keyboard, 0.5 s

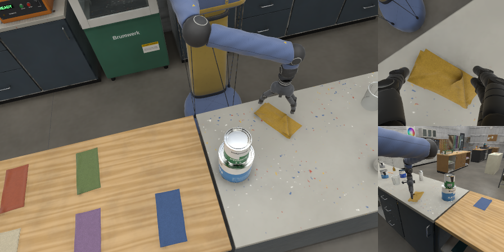R 367 1149 885, -2 100 1, 93 2 -36, 149, tips 0 -86 177, 15 85 178, -15 85 178. Camera 1210, -8 83 56, 100 9 0

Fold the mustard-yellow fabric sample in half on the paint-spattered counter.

> d24 f4 s5 e19 x1
